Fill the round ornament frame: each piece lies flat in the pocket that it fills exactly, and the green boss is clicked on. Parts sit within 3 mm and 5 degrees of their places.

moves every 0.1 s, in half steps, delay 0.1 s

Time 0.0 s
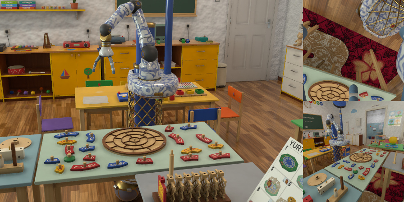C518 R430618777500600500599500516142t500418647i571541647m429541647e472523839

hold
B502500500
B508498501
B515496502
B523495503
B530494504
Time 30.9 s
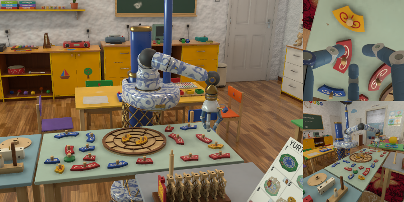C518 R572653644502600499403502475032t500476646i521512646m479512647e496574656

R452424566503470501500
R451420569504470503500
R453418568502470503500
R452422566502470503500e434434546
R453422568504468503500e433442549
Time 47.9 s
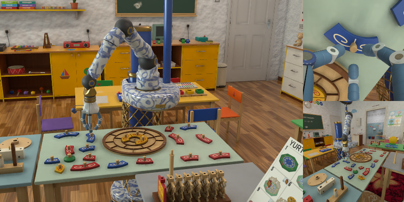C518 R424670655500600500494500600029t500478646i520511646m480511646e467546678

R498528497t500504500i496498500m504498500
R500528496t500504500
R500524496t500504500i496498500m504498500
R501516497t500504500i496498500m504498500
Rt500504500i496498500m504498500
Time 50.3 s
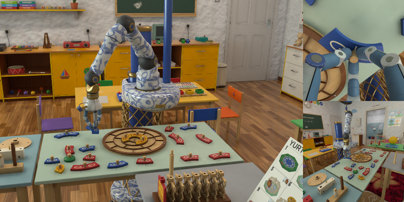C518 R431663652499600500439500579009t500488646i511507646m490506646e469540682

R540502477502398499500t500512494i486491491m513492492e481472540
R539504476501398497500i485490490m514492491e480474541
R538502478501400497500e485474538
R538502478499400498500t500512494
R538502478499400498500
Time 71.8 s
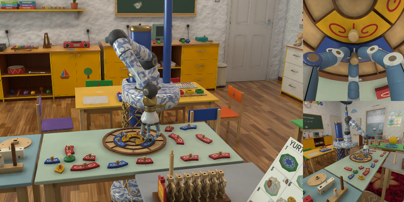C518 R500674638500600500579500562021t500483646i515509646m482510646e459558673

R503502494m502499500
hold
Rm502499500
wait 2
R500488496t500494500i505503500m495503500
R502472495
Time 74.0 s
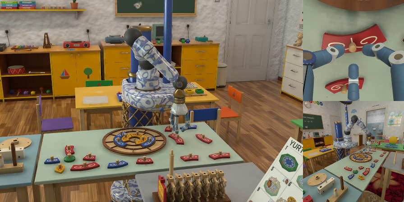C518 R537669654500600500530500595032t500476647i521512647m479512647e479556666

hold
R502510495t500503500i497499500m502498500
R501520493t500505500i495497500m504497500
R501526493t500505500m504498500
R502526495t500505500i495497500m505498500
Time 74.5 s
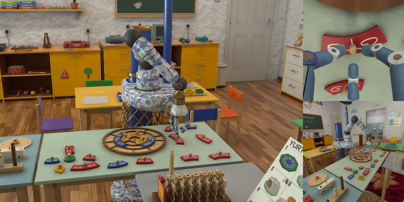C518 R537672654500600500530500595024t500480647i517510647m482510647e480558665

R502524495t500505500i495497500m505498500
R502520495t500505500i495497500m505497500
R503514496t500505500i495497500m505497500
Rt500505500i495497500m505497500
Rt500501500i499500500m505497500
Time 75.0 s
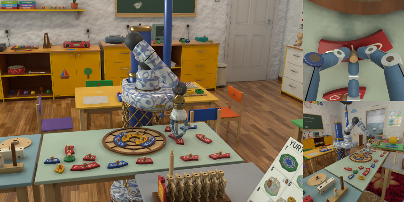C518 R537676654500600500530500595011t500487647i511507648m488507648e481560664

Rt500504497i493496496m506496496
R502504495t500509495i487493492m512493492
Rt500512494i485491490m514492490
R502500495t500509496i488494493m511494493
R503488496
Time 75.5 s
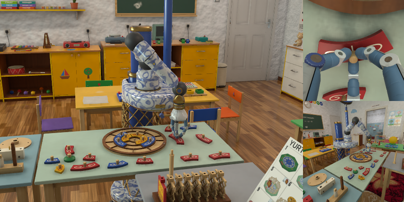C518 R537676654500600500530500595009t500488646i510506646m489506646e481560664

R501474497500502500500
R494460497500510500500i488493493m512493493
R487452498501524502500e477436545
R475456500501546502500e477430552
R464468504500566500500t500511495i486492492m514492492e478426558
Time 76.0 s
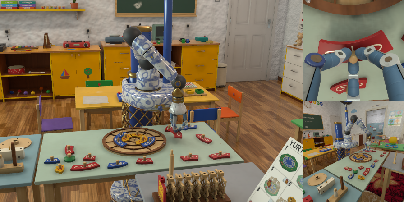C518 R533665655500600500554500584009t500488646i510506646m489506646e477552669

R453484506500586500500t500512494i485491491m515491491e484428562
R447496507500596500500i484491490m516491490e490432560
R445500508501600502500e495434560
R443502509501602502500
R443502509500602500500
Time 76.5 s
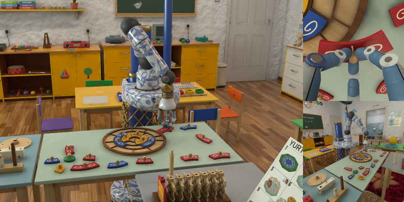C518 R518663658500600500599500510008t500488646i510506646m489506646e475541679

R443502509500604500500
R445502508500602500500
R445502508500600500500
R441500510501602502500e503454558
R441500510501600502500
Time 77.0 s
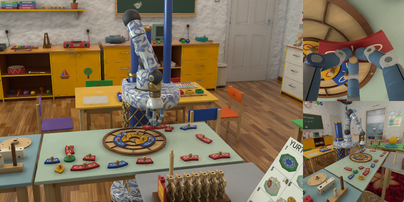C518 R502663662500600500566500425008t500488646i510506646m489506646e476533687

R441502510500602500500
R444504511500602500500
R444504511501600502500
R441502510501600502500
R442502512501602502500
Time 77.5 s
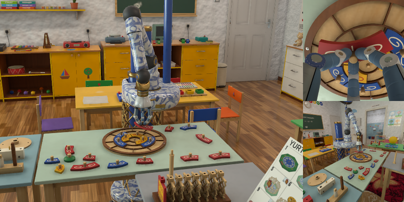C518 R487663665500600500486500401008t500488646i510506646m489506646e477529692

R442502512500602500500
R442502512500600500500
R441504513501600502500
R443504513503598505500e495480535
R447504512505596509500e499484531
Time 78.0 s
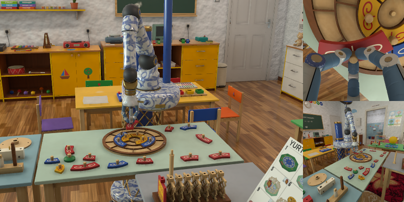C518 R471663669499600501411500454008t500488646i510506646m489506646e475528695

R454506508509584511500e513488515
R464510504511568515500
R476518502513544515500
R486528499513522515500
R495530498511508512500
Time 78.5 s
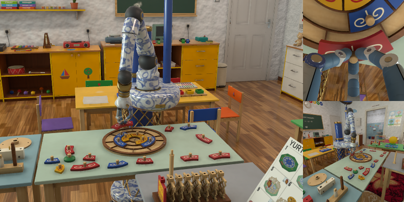C518 R462667672490599514401489506008t500488646i510506646m489506646e481532687

R500524496508502507500
R498514497505500504500
hold
hold
R501502497
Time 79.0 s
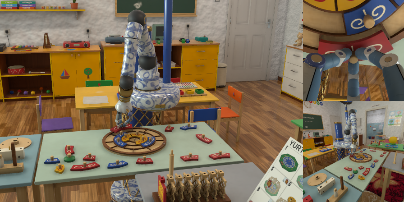C518 R462669672487598516401486506008t500488646i510506646m489506646e484535683

hold
hold
R499502498
hold
R499504498
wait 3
R500512496499498498500
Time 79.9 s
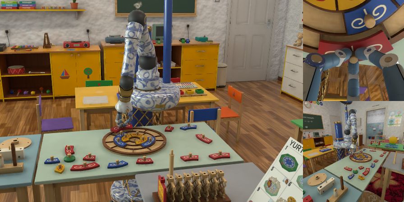C518 R462669672487598516401486506008t500488646i510506646m489506646e484535683

R500522496496498497500
R500518496
R500510496
R502508495494500497500
R501508497488500491500
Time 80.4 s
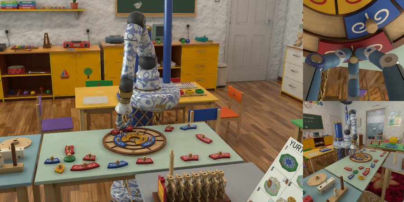C518 R463673671489599513401488505008t500488646i510506646m489507646e482536681

R495510503480500484500
R494514506473500481500
R496510505481500486500
hold
hold
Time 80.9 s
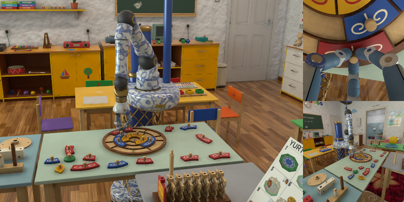C518 R462674672500600498400501506008t500488646i510506646m489507646e469535688

hold
R501506497t500509495i488492493m512493493
Rt500503499i496497498m504498498
Rt500499500i501500500m499500500
Rt500499500i501501500m499501500
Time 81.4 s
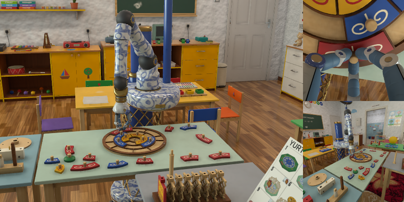C518 R462674672501600498400501506011t500487646i512507647m488507647e468535688

Rt500498500i501501500m499501500
Rt500498500i502501500m498501500
Rt500496500i503502500m497501500
Rt500497500
Rt500499500i501501500m499500500
R500490496t500494500i505503500m496503500
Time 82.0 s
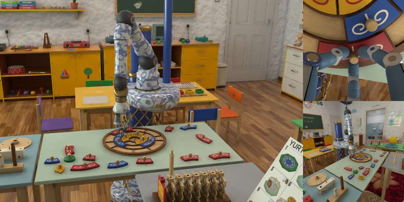C518 R462675672501600498400501506019t500483646i515509647m485509647e468535688

R500474496t500493500i506503500m495503500
R505466497503496501500m495503500
R515466494504494500500
R538478486503486501500
R563494478503476501500
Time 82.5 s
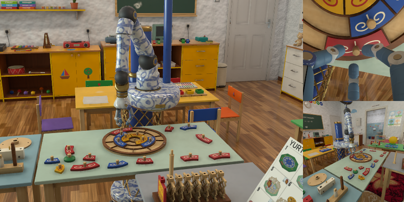C518 R468666671500600499400500497032t500476646i520512647m479512647e473529693

R593502470503464501500
R614504466502458499500
R630504466500454500500
R634504466499452498500e563486506
R636504469501450497500e555488508
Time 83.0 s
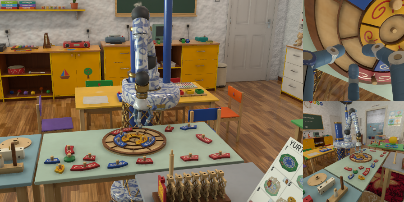C518 R497666663499600500408499462032t500476646i520512647m479512647e491530687

R634504473501452497500e558490509
R638502475499452498500e561492511
R637502478499452498500
R632504481499450498500
R632504486502450499500
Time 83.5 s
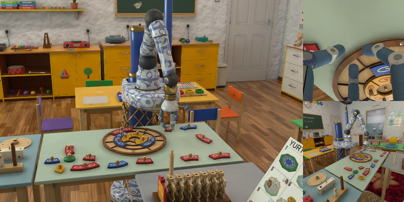C518 R533666658500600500434500425032t500476646i520512647m479512647e509535682

R628504488502452499500
R627504488499452498500
R616508490499456498500e544508509
R600512490499462498500
R573514491499472498500
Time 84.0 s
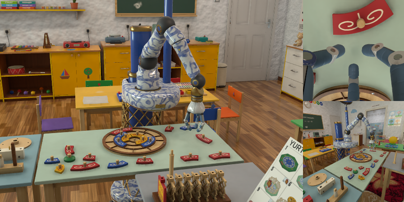C518 R565668656499600500471500404032t500476646i520512647m479512647e522544677

R547512494499482498500
R525508495499490498500
hold
hold
hold
R503512496t500504500i495497500m504497500
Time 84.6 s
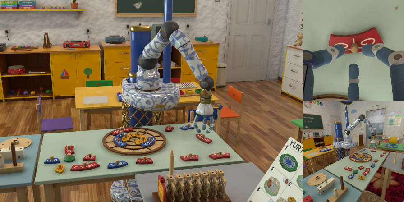C518 R571669656500600500479500402032t500476646i521512647m479512647e525547676

R503520496
R503526496t500505500i495497500m504497500
R501528497t500504500i495497499m505497500
R501526497t500504500i495497499m505497500
R503520496t500504500i495497500m505497500
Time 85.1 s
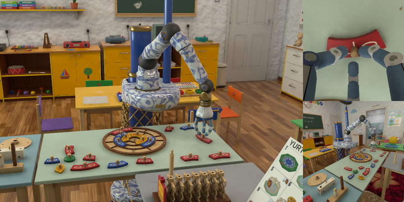C518 R571675656500600500479500402017t500483646i513508647m486508647e528551674

R503514496t500504500i496498500m505497500
Rt500504500i496497500m505497500
Rt500501500i499499499m502499499
R503504496t500504498i493496496m507496496
Rt500509495i487493492m513493491
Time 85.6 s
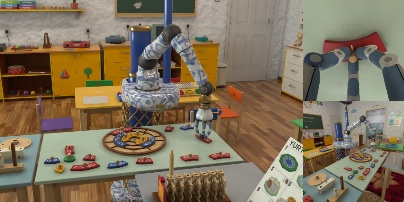C518 R571676656500600500479500402011t500486647i511506647m488506648e528552674

Rt500513493i483491489m517490489
Rm516491490
Ri484491490
hold
R504502495
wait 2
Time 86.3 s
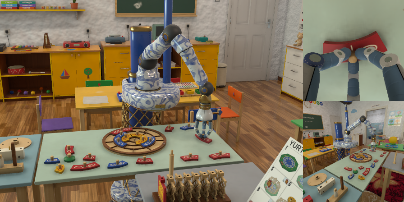C518 R571676656500600500479500402008t500487646i510506646m490506646e528552674

hold
R503490496
R500476496
R489460492500496500500
R473452485500494500500
R448456477503490501500
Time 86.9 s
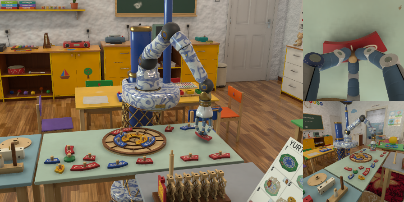C518 R569669655500600499481499402008t500487646i510506646m490506646e523546676

R421468466503486501500e425444522
R399484458500482500500e416454518
R384496453500478500500
R381504452501478502500
R380504450501478502500
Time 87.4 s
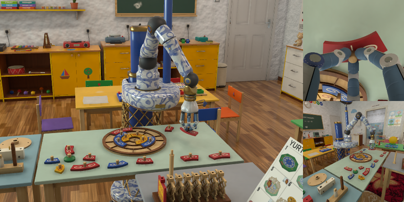C518 R544663645500600500497500400008t500487646i510506646m490506646e502541674

R380502450500478500500
R379502451500478500500
R380504450500478500500e413484528
R382504449500478500500e413490528
R379502449501478502500e417490533
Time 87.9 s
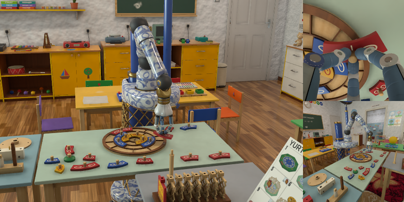C518 R507663632501600500519500402008t500487646i510506646m490506646e479544674

R380502450499478503500e423492534
R380502450497478502500e429492537
R384504453493480504500e438490541
R399506458488482507500
R419510465484484509500
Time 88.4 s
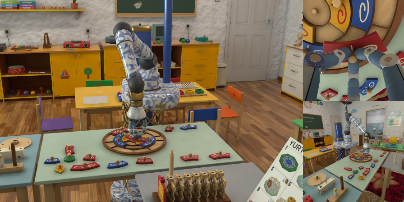C518 R478663621499600497536498407008t500487646i510506646m490506646e462550677

R451520477482490508500
R474530487482496508500
R492530493486498508500
R500524496491500505500i485491491m515490490
hold
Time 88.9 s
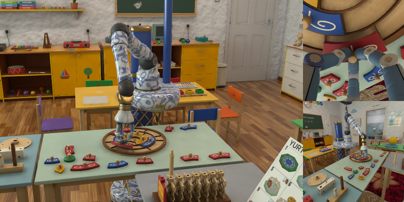C518 R468669617492598483543488411008t500487646i510506646m490506646e463550676

R500506496498500501500
hold
R500502496
hold
hold
hold
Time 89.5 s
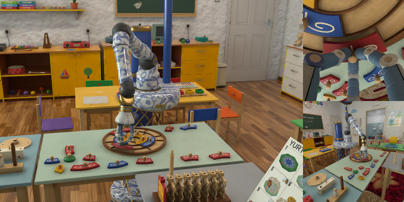C518 R468670617492598482543487411008t500487646i510505646m490506646e464550676

R497502495
hold
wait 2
R500512496
R500520496
R501516497
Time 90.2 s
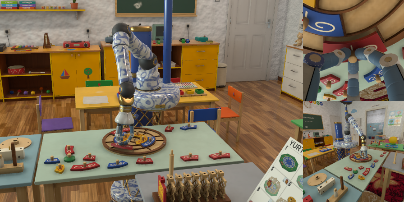C518 R468671617492598482543487411008t500487646i510505646m490506646e464551675

R502510499
R501508497505500497500
R499508494515500494500
R496510489525500491500
R497512486527500487500
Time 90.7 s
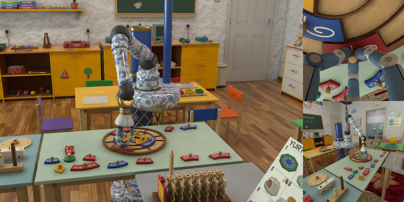C518 R468673617496600492542494409008t500487646i510506646m490506646e459557674

R498510488519500489500
hold
R500504496
hold
hold
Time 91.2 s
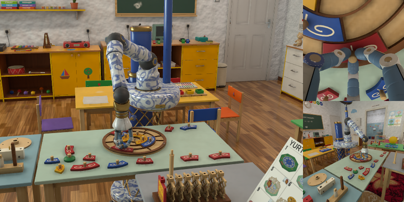C518 R468674616500600500542500409008t500487646i510506646m490506646e457562673

hold
Rt500506497i492495496m508495496
R500506496t500499500i499500500m501500500
Ri501500500m499500500
Rt500499500i501501500m499501500
Rt500498500i502501500m498501500
Rt500497500i502501500
Ri502501499m498501499
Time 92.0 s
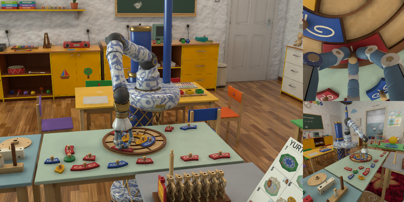C518 R468675617500600500542500409015t500483646i513507647m487507647e457562673

Rt500499500i503501500m497501500
R500498496t500499500i504502500m497502500
R500484496t500494500i507504500m493504500
R502470495i506504500
R507466492501506502500t500495500
